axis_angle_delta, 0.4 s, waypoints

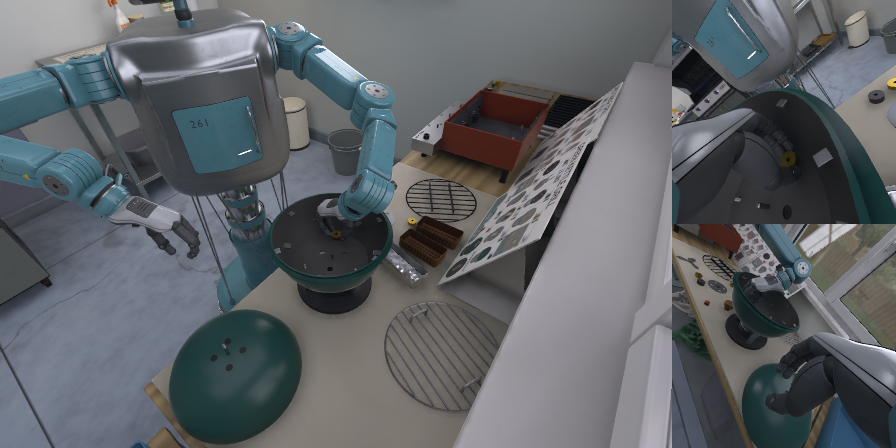R 479 -139 1003, 6 8 -99, 54 84 10, 33, tips 15 23 124, 23 71 125, 7 71 125. L 467 199 901, -5 3 -100, 83 56 -3, 22, tips 15 -28 124, 24 -65 125, 6 -65 124. Base. Camera 1033 8 1492, -69 23 -68, 37 93 -5

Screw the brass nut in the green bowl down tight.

right position: 0.0 0.0 0.0; gripper: 3.3; thumb: 0.0 0.0 0.0; index: 0.0 0.0 0.0; middle: 0.0 0.0 0.0
left position: 0.0 0.2 0.6; rotation: 0.06 -0.04 1.00 37.1; gripper: 2.5; thumb: 0.0 -0.1 -0.1; index: 0.0 -0.3 0.0; middle: 0.0 -0.4 0.0
